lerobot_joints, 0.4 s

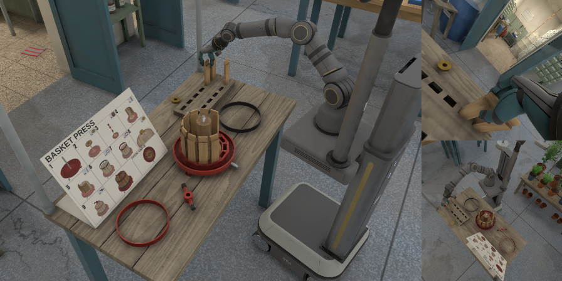R joints 13 49 34 66 -34 35 13, 666 94 133, -1 0 -100, 98 21 -1, 26, tips 12 20 105, 18 59 105, 3 59 105. Torso joints 501. Base. Camera -365 1159 1108, 49 -52 -70, -73 -69 0
{"j1.pos": 12.7, "j2.pos": 49.1, "j3.pos": 33.6, "j4.pos": 66.5, "j5.pos": -34.3, "j6.pos": 35.4, "j7.pos": 12.8, "grip.pos": 33, "thumb_x.pos": 12.4, "thumb_y.pos": 19.7, "thumb_z.pos": 104.6, "index_x.pos": 18.1, "index_y.pos": 59.1, "index_z.pos": 105.3, "middle_x.pos": 3.4, "middle_y.pos": 58.6, "middle_z.pos": 104.9, "t1.pos": 500.5, "forward.pos": 0.0, "left.pos": 0.0, "turn_left.pos": 0.0}

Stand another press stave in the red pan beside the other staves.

{"j1.pos": 12.2, "j2.pos": 50.6, "j3.pos": 31.8, "j4.pos": 68.8, "j5.pos": -35.2, "j6.pos": 31.0, "j7.pos": 14.2, "grip.pos": 33, "thumb_x.pos": 12.5, "thumb_y.pos": 19.2, "thumb_z.pos": 104.6, "index_x.pos": 18.0, "index_y.pos": 58.2, "index_z.pos": 105.3, "middle_x.pos": 3.4, "middle_y.pos": 58.5, "middle_z.pos": 104.9, "t1.pos": 500.5, "forward.pos": -0.1, "left.pos": 0.0, "turn_left.pos": 0.0}
